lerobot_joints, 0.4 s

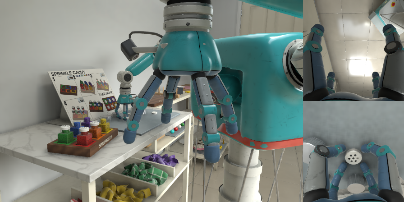R joints 51 104 -80 108 97 -56 29, 322 -551 23, -1 0 -100, 97 -25 -1, 44, tips 0 -29 123, 28 0 123, 0 28 123, -28 0 123. L joints 59 79 -29 113 -80 111 -41, 393 372 240, 0 0 -100, 0 -100 0, 126, tips 0 73 123, 73 0 123, 0 -73 123, -73 0 123. Torso joints 405. Base. Camera 515 646 335, -27 -95 -18, -96 27 1
{"right_j1.pos": 51.1, "right_j2.pos": 104.3, "right_j3.pos": -79.9, "right_j4.pos": 108.0, "right_j5.pos": 97.0, "right_j6.pos": -56.1, "right_j7.pos": 28.8, "right_grip.pos": 35, "right_thumb_x.pos": 0.0, "right_thumb_y.pos": -28.9, "right_thumb_z.pos": 123.2, "right_index_x.pos": 28.0, "right_index_y.pos": 0.0, "right_index_z.pos": 122.7, "right_middle_x.pos": 0.0, "right_middle_y.pos": 28.4, "right_middle_z.pos": 123.0, "right_ring_x.pos": -28.1, "right_ring_y.pos": 0.0, "right_ring_z.pos": 123.1, "left_j1.pos": 58.5, "left_j2.pos": 78.8, "left_j3.pos": -29.1, "left_j4.pos": 113.1, "left_j5.pos": -79.9, "left_j6.pos": 111.4, "left_j7.pos": -41.0, "left_grip.pos": 100, "left_thumb_x.pos": 0.0, "left_thumb_y.pos": 72.7, "left_thumb_z.pos": 123.1, "left_index_x.pos": 72.8, "left_index_y.pos": 0.0, "left_index_z.pos": 123.1, "left_middle_x.pos": 0.0, "left_middle_y.pos": -72.8, "left_middle_z.pos": 123.1, "left_ring_x.pos": -72.8, "left_ring_y.pos": 0.0, "left_ring_z.pos": 123.1, "t1.pos": 404.7, "forward.pos": 0.0, "left.pos": 0.0, "turn_left.pos": 0.0}

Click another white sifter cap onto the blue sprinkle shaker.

{"right_j1.pos": 50.9, "right_j2.pos": 103.9, "right_j3.pos": -80.0, "right_j4.pos": 107.7, "right_j5.pos": 96.8, "right_j6.pos": -55.8, "right_j7.pos": 28.8, "right_grip.pos": 28, "right_thumb_x.pos": 0.0, "right_thumb_y.pos": -21.4, "right_thumb_z.pos": 123.2, "right_index_x.pos": 21.5, "right_index_y.pos": 0.0, "right_index_z.pos": 123.7, "right_middle_x.pos": 0.0, "right_middle_y.pos": 21.5, "right_middle_z.pos": 123.6, "right_ring_x.pos": -21.6, "right_ring_y.pos": 0.0, "right_ring_z.pos": 123.8, "left_j1.pos": 58.6, "left_j2.pos": 78.7, "left_j3.pos": -29.1, "left_j4.pos": 113.0, "left_j5.pos": -79.9, "left_j6.pos": 111.5, "left_j7.pos": -40.9, "left_grip.pos": 100, "left_thumb_x.pos": 0.0, "left_thumb_y.pos": 72.7, "left_thumb_z.pos": 123.1, "left_index_x.pos": 72.8, "left_index_y.pos": 0.0, "left_index_z.pos": 123.1, "left_middle_x.pos": 0.0, "left_middle_y.pos": -72.8, "left_middle_z.pos": 123.1, "left_ring_x.pos": -72.8, "left_ring_y.pos": 0.0, "left_ring_z.pos": 123.1, "t1.pos": 404.7, "forward.pos": 0.0, "left.pos": 0.0, "turn_left.pos": 0.0}
